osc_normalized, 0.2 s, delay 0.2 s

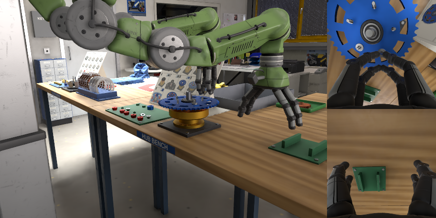R 459 -403 960, 0 -1 -100, 16 99 -1, 126, tips 19 -81 143, 18 80 143, -18 81 143, -18 -81 143. L 562 -120 997, -1 1 -100, 96 28 0, 6, tips 18 10 146, 18 -12 146, -18 -6 146, -18 5 146. Base. Camera -272 -695 1183, 70 67 -25, 69 -72 -3

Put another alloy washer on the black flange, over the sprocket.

[0.000, 0.000, 0.000, 0.000, 0.000, 0.000, -1.00, 0.000, 0.000, 0.000, 0.000, 0.000, 0.000, 0.000, 0.000, 0.000, 0.000, 0.000, 0.000, 0.000, 0.000, 0.000, 0.000, 0.000, 0.000, 1.00, 0.000, 0.000, 0.000, 0.000, 0.000, 0.000, 0.000, 0.000, 0.000, 0.000, 0.000, 0.000, 0.000, 0.000, 0.000]
